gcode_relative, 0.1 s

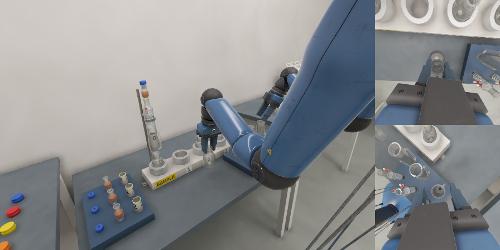R 525 -292 185, 32 38 -87, 76 -64 0, 61. L 536 71 145, 18 -3 -98, -17 -98 0, 31. Camera 41 509 533, 76 -53 -39, -60 -80 -9

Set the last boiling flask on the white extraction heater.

T2 G91 G1 X20.8 Y7.0 Z8.0 A0.0 B0.0 C0.0 S21.0
